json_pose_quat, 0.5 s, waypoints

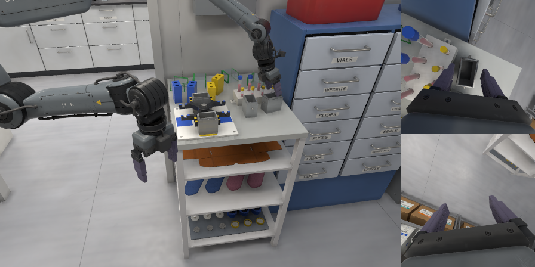R 463 14 176, 0 0 -100, 0 100 0, 94. L 406 737 105, 17 37 -91, 90 -43 -1, 62. Base. Camera 915 -310 679, -54 60 -59, 74 67 -1
{"right": {"position": [0.463, 0.014, 0.176], "rotation": [0.000, 0.000, 1.000, 0.000], "gripper": 0.094}, "left": {"position": [0.406, 0.737, 0.105], "rotation": [0.114, -0.828, -0.520, -0.177], "gripper": 0.062}, "base": [0.000, 0.000, 0.000]}

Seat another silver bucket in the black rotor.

{"left": {"position": [0.406, 0.737, 0.070]}}
